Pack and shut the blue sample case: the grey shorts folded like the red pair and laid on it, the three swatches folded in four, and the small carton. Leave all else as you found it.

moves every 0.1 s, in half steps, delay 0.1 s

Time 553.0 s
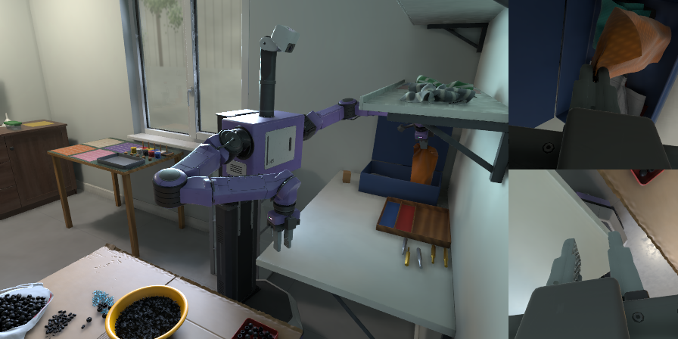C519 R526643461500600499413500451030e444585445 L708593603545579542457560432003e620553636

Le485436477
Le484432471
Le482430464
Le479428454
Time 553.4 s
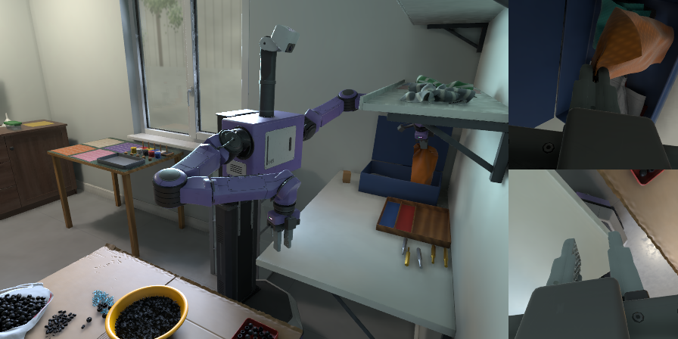C519 R526643461500600499413500451030e444585445 L708593603545579542458560432003e618542632

L498500501e479430446
Le477434440
Le478438434
Le480446427
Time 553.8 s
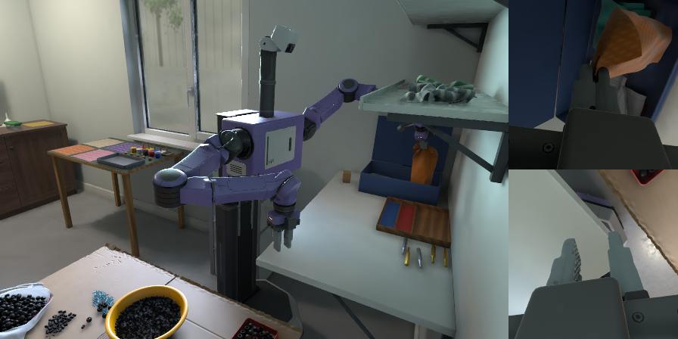C519 R526643461500600499413500451030e444585445 L708593603545579542458560432003e614529623

Le479454425
L500498500e481462422
L502492493500500500500e481466418
L497498490 B500500500
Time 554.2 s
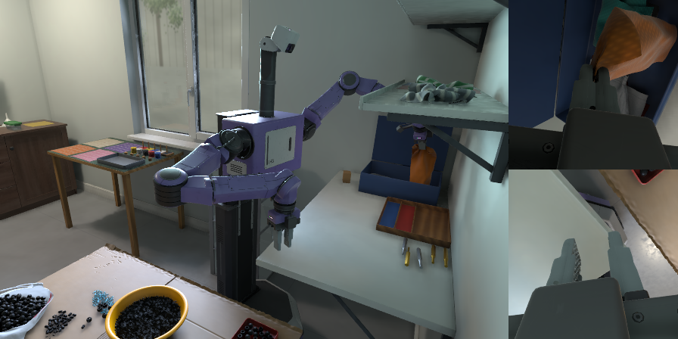C519 R527643463500600499413500451030e444585445 L707595606544579542457560432003e610521612

L500496492502500499500
hold
L500496492
hold
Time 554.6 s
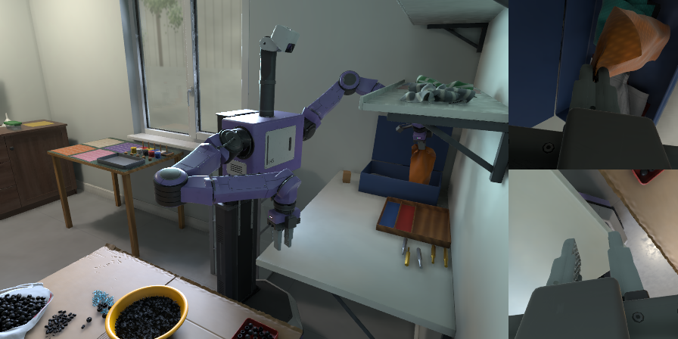C519 R526643462500600499413500450030e444585445 L707595606544579543457560432003e611522612

L498500492
L496506495
L493512498
L492516502
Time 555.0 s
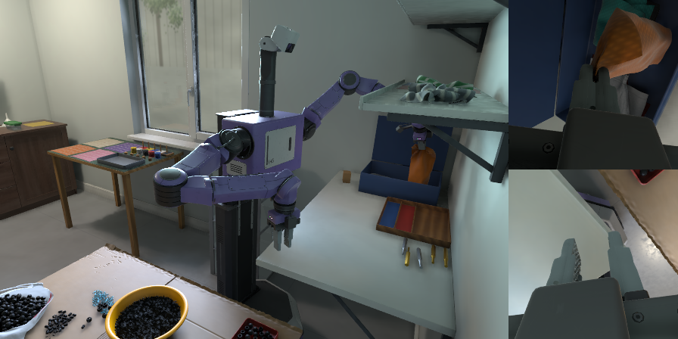C519 R526643462500600499413500451030e444585445 L707595606544579542457560432003e610521612

R501500502 L494514508
hold
L499502504
hold
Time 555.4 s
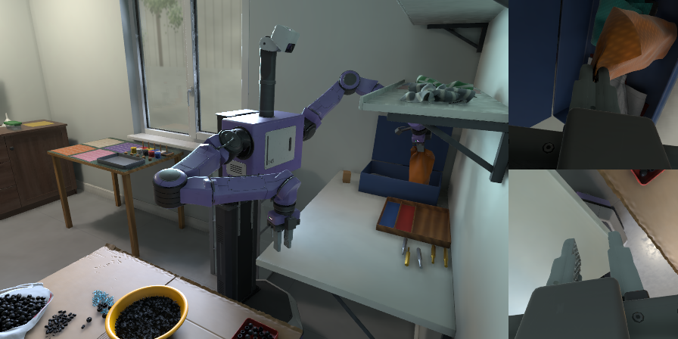C519 R526643462500600499413500451030e444585445 L706598606544579543457560432003e610521612

hold
hold
L500500500
hold
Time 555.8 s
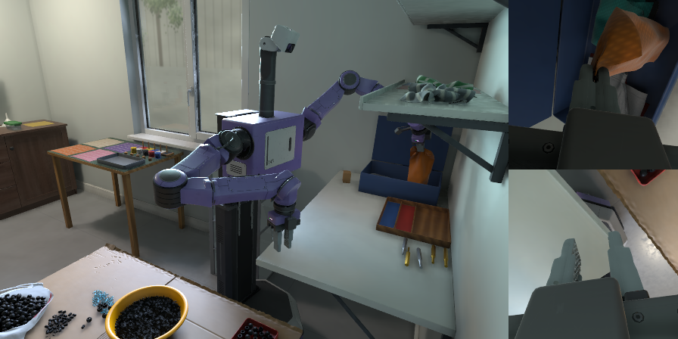C519 R526643461500600499413500451030e444585445 L706598606544579543457560432003e610521612

hold
hold
hold
hold
